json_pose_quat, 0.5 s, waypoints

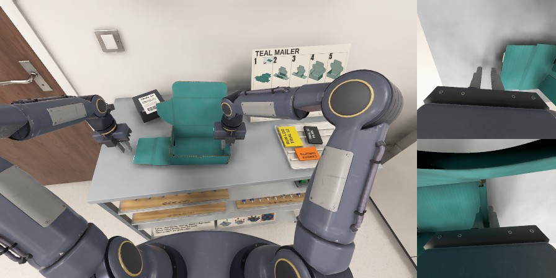R 485 -69 885, 0 6 -100, 4 -100 -6, 9. L 465 323 892, 1 -13 -99, 5 -99 13, 20. Base. Head 0 52. Camera 48 1 1494, 61 0 -79, 0 -100 0
{"right": {"position": [0.485, -0.069, 0.885], "rotation": [0.028, -0.999, -0.022, -0.002], "gripper": 0.009}, "left": {"position": [0.465, 0.323, 0.892], "rotation": [0.065, 0.998, 0.023, 0.002], "gripper": 0.020}, "base": [0.000, 0.000, 0.000], "head": [-0.001, 0.908]}

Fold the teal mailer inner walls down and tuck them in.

{"right": {"position": [0.484, -0.068, 0.883], "rotation": [0.031, -0.999, -0.023, 0.002], "gripper": 0.000}, "left": {"position": [0.466, 0.291, 0.906], "rotation": [0.176, 0.984, 0.023, 0.002], "gripper": 0.060}, "head": [-0.003, 0.908]}
